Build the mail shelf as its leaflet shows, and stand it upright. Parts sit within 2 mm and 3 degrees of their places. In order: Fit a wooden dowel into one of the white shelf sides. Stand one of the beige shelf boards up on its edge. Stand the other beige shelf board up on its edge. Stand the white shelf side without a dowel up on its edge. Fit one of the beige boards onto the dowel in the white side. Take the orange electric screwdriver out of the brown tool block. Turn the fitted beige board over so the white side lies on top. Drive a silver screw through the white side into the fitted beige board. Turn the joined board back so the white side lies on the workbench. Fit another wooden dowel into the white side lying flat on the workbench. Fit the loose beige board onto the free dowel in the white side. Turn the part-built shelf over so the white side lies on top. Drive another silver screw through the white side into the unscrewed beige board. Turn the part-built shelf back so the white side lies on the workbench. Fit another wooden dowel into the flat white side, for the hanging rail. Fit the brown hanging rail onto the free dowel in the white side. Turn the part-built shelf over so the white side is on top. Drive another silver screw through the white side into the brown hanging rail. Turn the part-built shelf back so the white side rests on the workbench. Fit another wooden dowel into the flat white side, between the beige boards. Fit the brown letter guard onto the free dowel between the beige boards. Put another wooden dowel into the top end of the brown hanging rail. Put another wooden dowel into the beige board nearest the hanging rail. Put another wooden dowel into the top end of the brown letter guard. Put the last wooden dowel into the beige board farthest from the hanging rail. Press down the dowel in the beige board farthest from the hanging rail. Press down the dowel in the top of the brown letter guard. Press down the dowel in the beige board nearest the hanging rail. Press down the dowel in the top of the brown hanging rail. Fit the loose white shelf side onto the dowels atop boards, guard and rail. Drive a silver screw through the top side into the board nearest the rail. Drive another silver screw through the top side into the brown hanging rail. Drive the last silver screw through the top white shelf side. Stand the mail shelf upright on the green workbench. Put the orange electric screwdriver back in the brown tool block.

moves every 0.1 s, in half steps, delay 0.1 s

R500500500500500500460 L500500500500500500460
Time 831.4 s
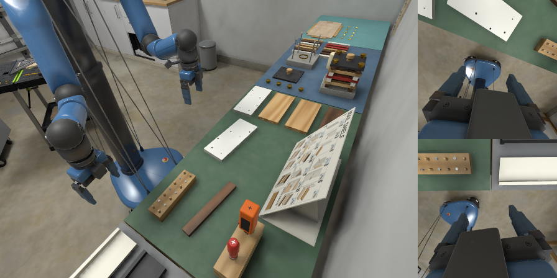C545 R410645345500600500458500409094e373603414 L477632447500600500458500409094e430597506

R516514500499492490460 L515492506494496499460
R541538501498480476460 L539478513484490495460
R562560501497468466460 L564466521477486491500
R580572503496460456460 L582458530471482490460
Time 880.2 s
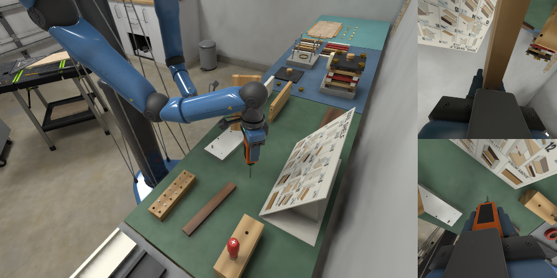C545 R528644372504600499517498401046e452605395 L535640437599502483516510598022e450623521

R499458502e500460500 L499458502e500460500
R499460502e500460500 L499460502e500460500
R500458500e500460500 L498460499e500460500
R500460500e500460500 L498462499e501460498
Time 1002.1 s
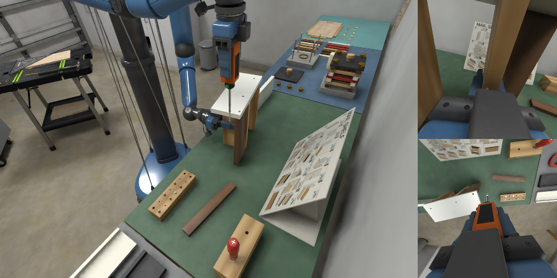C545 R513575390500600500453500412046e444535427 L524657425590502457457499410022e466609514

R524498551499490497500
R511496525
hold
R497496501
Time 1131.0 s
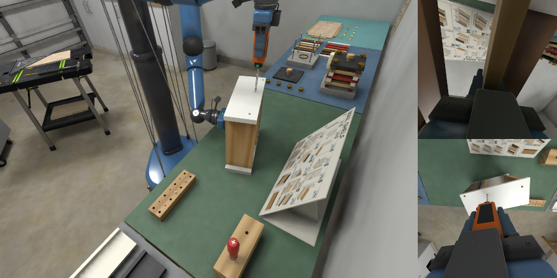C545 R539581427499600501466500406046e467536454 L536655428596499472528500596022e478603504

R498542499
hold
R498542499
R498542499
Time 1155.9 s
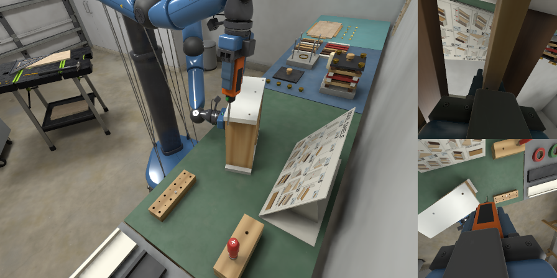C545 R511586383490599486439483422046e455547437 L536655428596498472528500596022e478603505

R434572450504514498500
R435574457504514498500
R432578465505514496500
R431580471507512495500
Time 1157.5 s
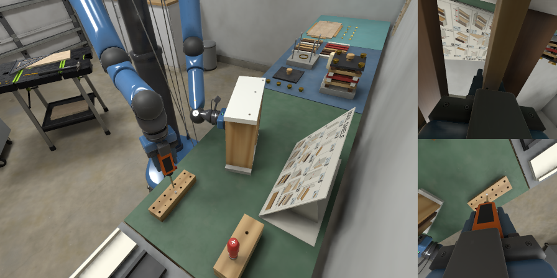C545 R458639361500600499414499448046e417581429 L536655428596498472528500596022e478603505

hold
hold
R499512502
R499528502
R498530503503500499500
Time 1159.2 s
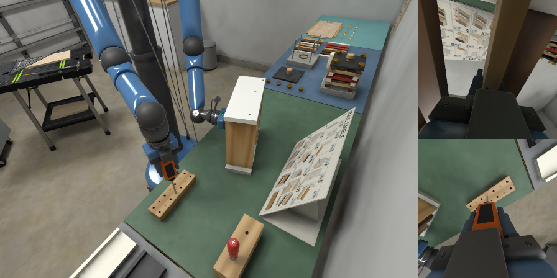C545 R458646361500600500415500448046e417581429 L536655428596498472528500596022e478603504

R500448500
R500440500
R515436502500498500500
R538428506502494501500
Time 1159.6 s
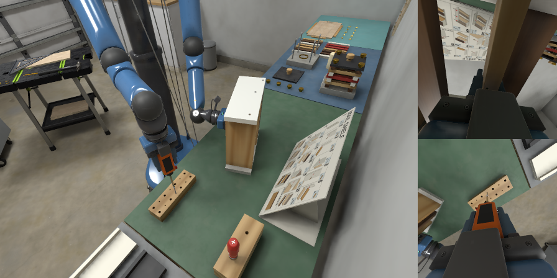C545 R458637361500600500415500448046e417581429 L536655428596498472528500596022e478603505

R561424515503488502500
R576426524502486504500
R582430530502484504500
R583430532503484502500
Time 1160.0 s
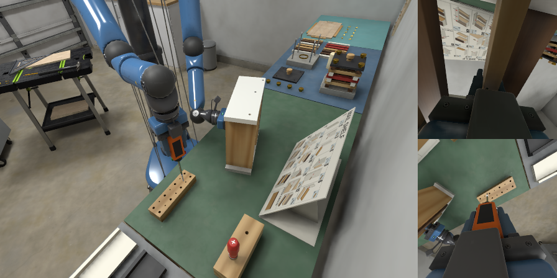C545 R470622364498600502419500442046e425574427 L536655428596498472528500596022e478603504

R580428533502484501500
R579424532501486503500
R574420532499486502500
R570418531498486499500
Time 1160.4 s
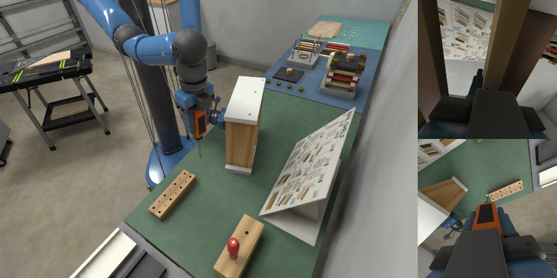C545 R489606371496600503426499432046e438562427 L536655428596498472528500596022e478603504

R567416532498488499500
R566414534497488498500
R567414537495486497500
R565418540495486497500
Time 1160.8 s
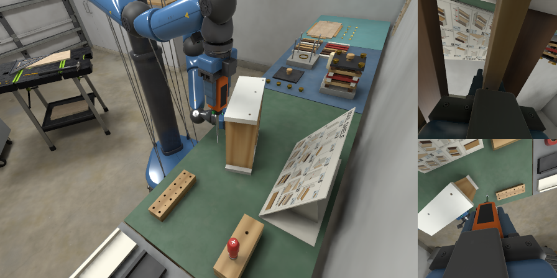C545 R502590377496600501433498426046e448548429 L536655428596498472528500596022e478603504

R568426547497486494500
R573440554498486492500
R565460552500488493500
R548480544500490493500
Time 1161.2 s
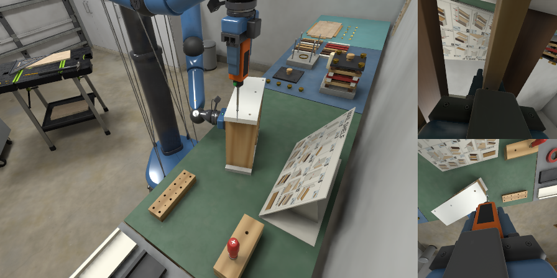C545 R517574387500600498441498419046e456535434 L536655428596498472528500596022e478603504

R528494528500492496500
R510500511
hold
hold
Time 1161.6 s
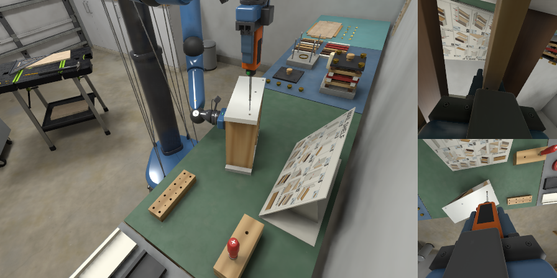C545 R527570395503600498447500415046e459531437 L536655428596498472528500596022e478603504

hold
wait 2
R500502500
R500506500
R500508500
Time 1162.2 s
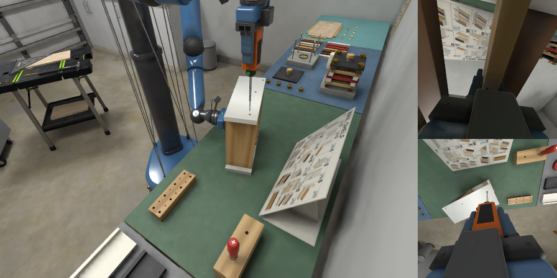C545 R527570395504600498447500415046e459531437 L536655428596498472528500596022e478603504

R500508500
R500508500
R500508500
R499508502
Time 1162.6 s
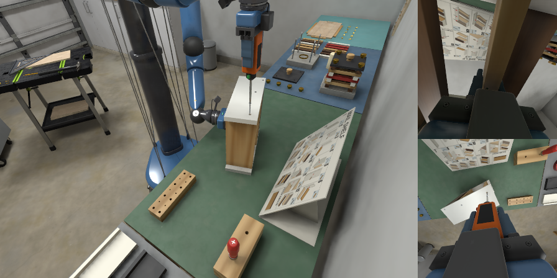C545 R527573394503600498447500415046e459532437 L536655428596498472528500596022e478603504

R499508502
R502508501
R502508501
R500506500
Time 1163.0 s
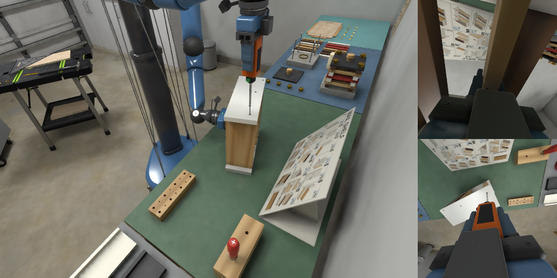C545 R527576394503600498447500415046e459533438 L536655428596498472528500596022e478603504

R499508502
R499508502
R500508500
R500508500
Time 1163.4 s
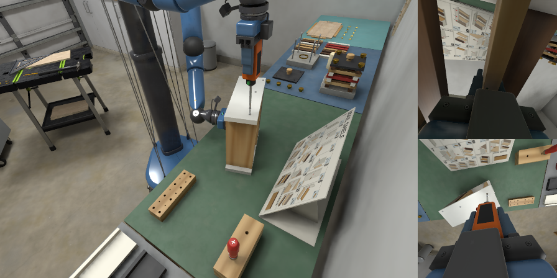C545 R527578395504600498447500415046e459534438 L536655428596498472528500596022e478603504

R500508500
R497512501
R500498500 L500500500500500500500
R499498502
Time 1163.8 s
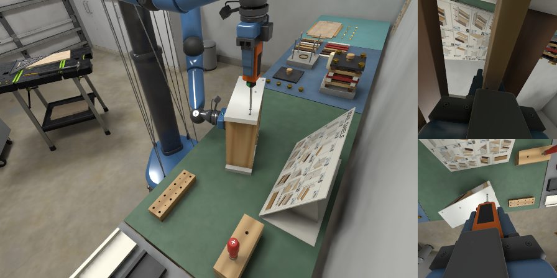C545 R528579394504600498447500415046e459535438 L536655428596498472528500596022e478602504

hold
hold
hold
R498498499
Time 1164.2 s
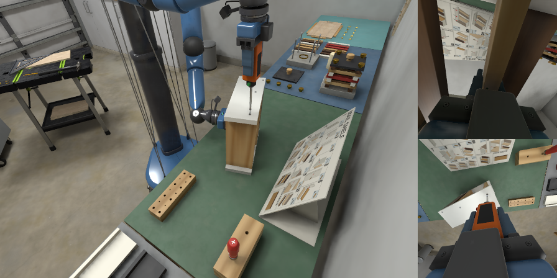C545 R528579394504600498447500415046e459534438 L536655428596498472528500596022e478603504

hold
R497504501
R499508502
R500514500
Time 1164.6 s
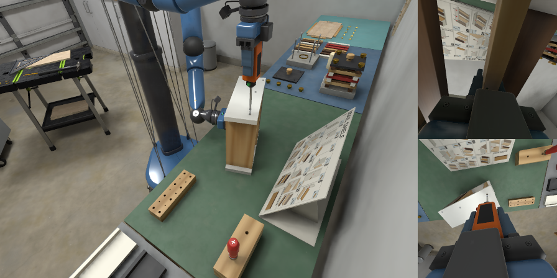C545 R527579394504600498447500415046e459535438 L536655428596498472528500596022e478603504

R500520500
R497526501
R497532501
R497536501
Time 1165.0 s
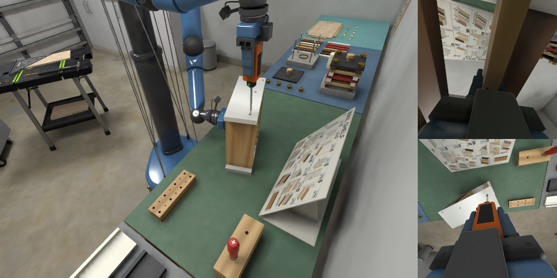C545 R528579394505600497447500415046e459535438 L536655428596498472528500596022e478602503

R497538501
R498540499
hold
R500540500
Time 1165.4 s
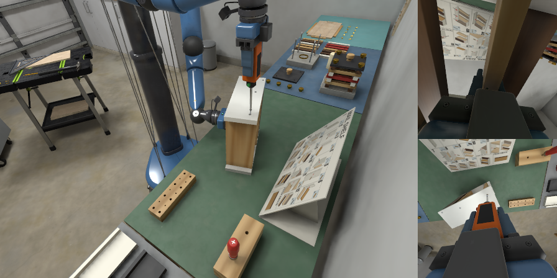C545 R527579394505600497447500415046e459534438 L536655428596498472528500596022e478602503

R500542500
hold
hold
R501540498
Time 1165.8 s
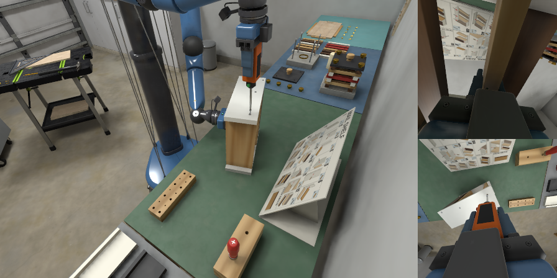C545 R527580395504600497447500415046e459535438 L536655428596498472528500596022e478602503

R501542498
L500500500
hold
R501542498
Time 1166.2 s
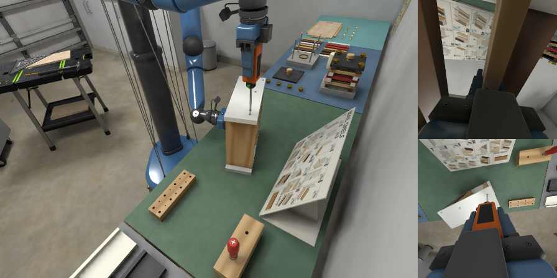C545 R527580395504600497448500415046e459534438 L536655428596498472528500596022e478602503

hold
R500542500
hold
hold
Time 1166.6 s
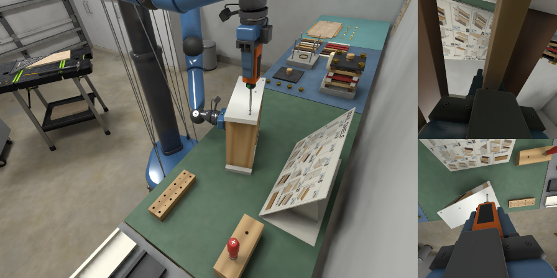C545 R527581395504600497448500415046e459534438 L536655428596498472528500596022e478602503

R501542498
L500500500
hold
R501542498
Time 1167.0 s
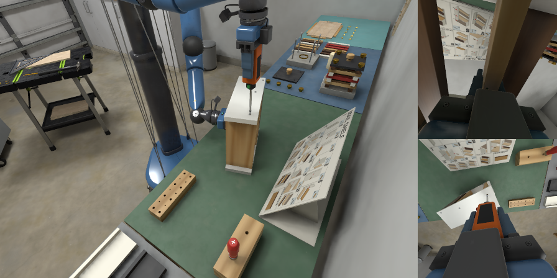C545 R527581395504600498448500415046e459534438 L536655428596497472528500596022e478602503

hold
hold
R500542500
hold
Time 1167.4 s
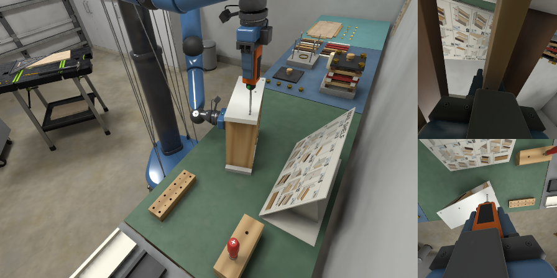C545 R527581394504600498448500415046e459534438 L536655428596498472528500596022e478602503

hold
R501542498
hold
hold
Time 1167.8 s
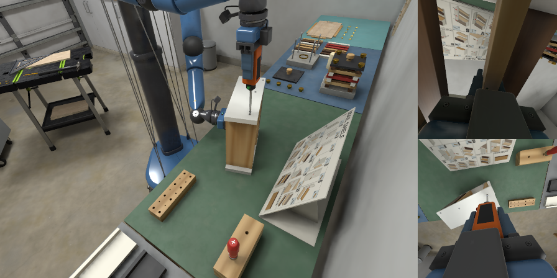C545 R527582395504600498448500415046e459534438 L536655428596498472528500596022e478602503

R501542498
hold
R501542498
R501542498
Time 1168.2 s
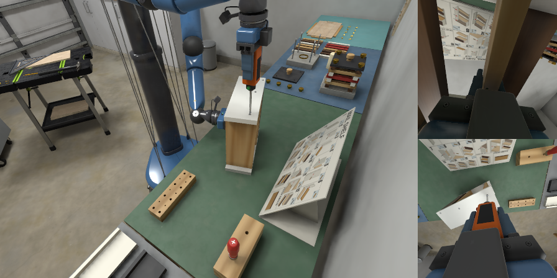C545 R528582394504600498448500415046e459534438 L536655428596498472528500596022e478602503

R501542498
R501542498
R500542500
R501542498
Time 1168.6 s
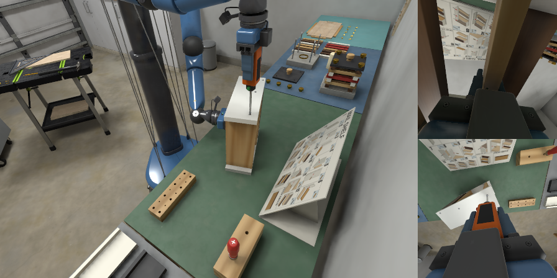C545 R528582394504600498448500415046e459534438 L536655428596498472528500596022e478602503

R501542498
R501542498
R501544498
hold
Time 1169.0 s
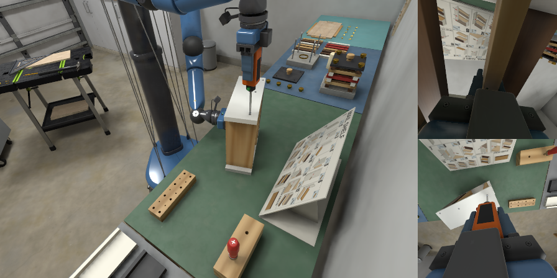C545 R528583394504600498448500414046e459534438 L536655428596498472528500596022e478602503

hold
hold
R501544498
hold
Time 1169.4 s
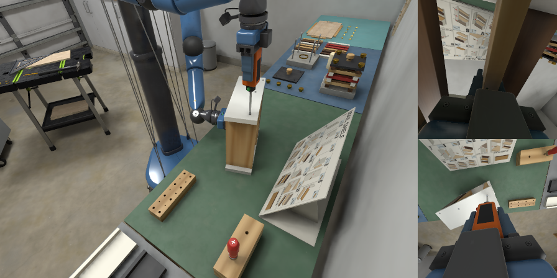C545 R528583394504600498448500414046e459534438 L536655428596498472528500596022e478602503

hold
R501544498
hold
hold
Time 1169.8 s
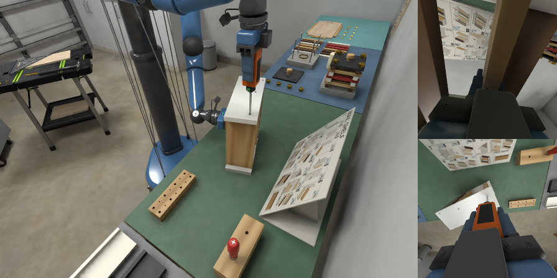C545 R528583394504600498448500414046e459534438 L536655428596498472528500596022e478602503

hold
hold
R501542498
R501544498
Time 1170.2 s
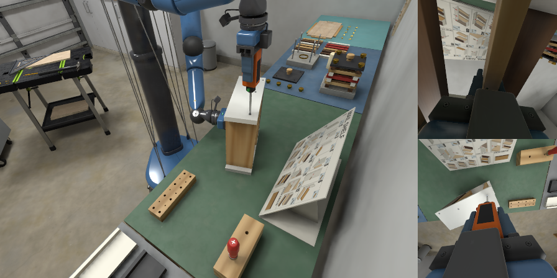C545 R528584394504600498448500414046e459534438 L536655428596498472528500596022e478602503

hold
hold
hold
hold
